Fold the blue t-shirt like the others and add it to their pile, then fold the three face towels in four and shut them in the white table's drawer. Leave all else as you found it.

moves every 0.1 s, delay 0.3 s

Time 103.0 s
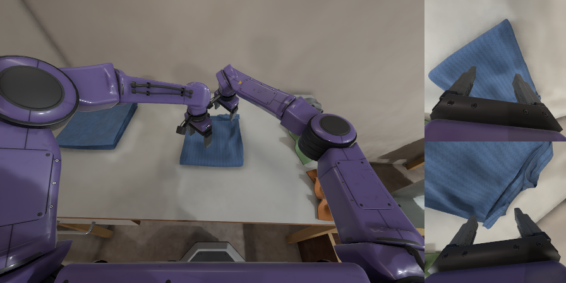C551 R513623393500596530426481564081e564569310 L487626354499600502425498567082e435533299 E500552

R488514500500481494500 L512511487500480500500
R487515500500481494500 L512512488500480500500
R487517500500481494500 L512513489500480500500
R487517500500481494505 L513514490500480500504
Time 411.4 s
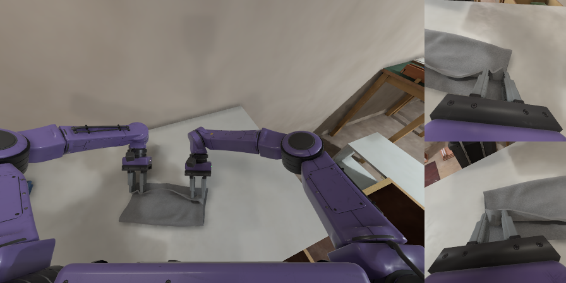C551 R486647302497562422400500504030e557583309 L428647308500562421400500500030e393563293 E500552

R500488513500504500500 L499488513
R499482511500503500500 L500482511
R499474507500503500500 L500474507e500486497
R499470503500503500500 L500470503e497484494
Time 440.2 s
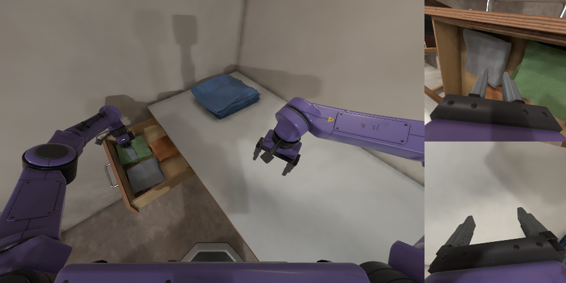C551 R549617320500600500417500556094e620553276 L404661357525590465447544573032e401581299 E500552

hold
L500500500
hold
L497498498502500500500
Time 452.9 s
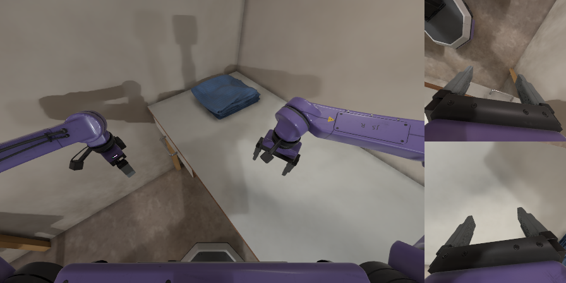C551 R549617320500600500417500556094e620553276 L417629325501600501424500565094e370558257 E500552

hold
hold
hold
hold
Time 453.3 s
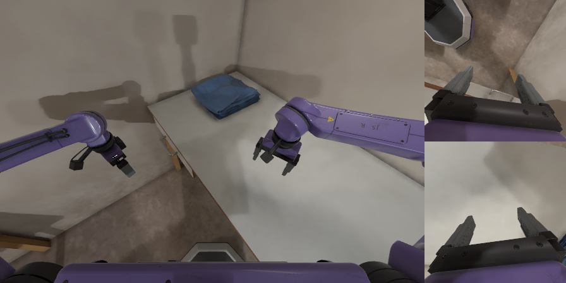C551 R549617320500600500417500556094e620553276 L417630325501600501424500565094e370558257 E500552

done
